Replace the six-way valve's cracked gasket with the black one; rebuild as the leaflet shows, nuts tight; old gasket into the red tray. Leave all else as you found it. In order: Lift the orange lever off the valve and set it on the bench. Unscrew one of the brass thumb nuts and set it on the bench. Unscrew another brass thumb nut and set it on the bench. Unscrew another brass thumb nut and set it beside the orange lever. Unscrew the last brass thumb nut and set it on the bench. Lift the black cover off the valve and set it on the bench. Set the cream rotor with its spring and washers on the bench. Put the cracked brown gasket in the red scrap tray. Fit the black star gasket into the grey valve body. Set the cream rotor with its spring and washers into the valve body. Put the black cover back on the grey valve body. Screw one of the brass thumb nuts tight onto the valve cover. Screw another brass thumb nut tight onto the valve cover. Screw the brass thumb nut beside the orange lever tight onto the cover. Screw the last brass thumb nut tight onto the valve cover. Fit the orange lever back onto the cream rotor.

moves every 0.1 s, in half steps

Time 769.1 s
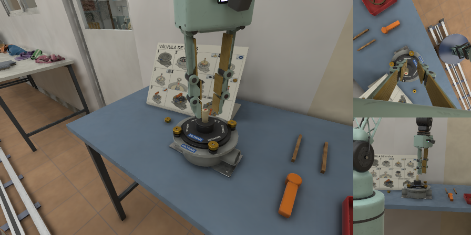C533 R515548341500600500405500468039e447371310

R456514590500442500500
R455520592500442500500
R453524591501442503500
R451524590503442504500
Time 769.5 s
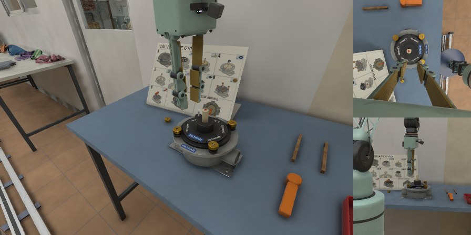C533 R504552361501600498429499430039e444373323

R453526591504442502500
R455526592504444502500
R455526592504442502500
R455528592504442502500
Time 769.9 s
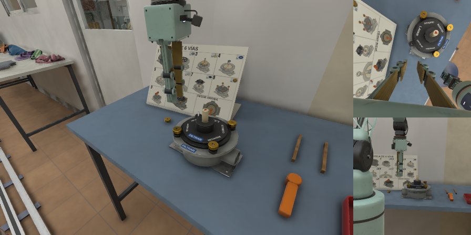C533 R494558380501600498466499406039e441376336

R454532589504442502500
R457540584504442502500
R465550568504444502500
R478556543504444502500
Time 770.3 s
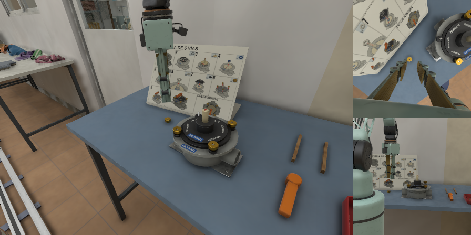C533 R486567397501600498509498400039e439383350

R489566521504444502500
R496574507504446502500
R500570500504454502500
R501548498504468500500
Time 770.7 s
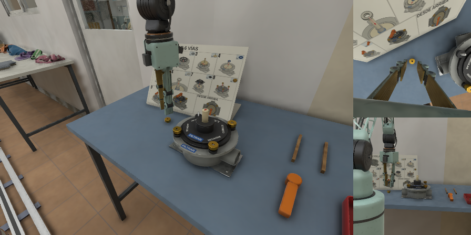C533 R485582398500600499545499411039e446392358

R500526500503482499500
hold
hold
R501498498
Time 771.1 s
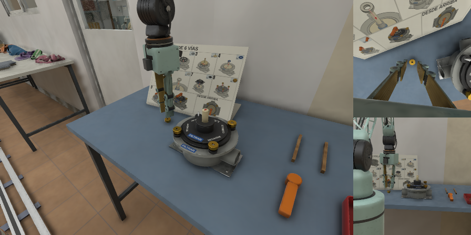C533 R485583398500600500550500413039e447394360

hold
R500504500
R498510499
R500522500
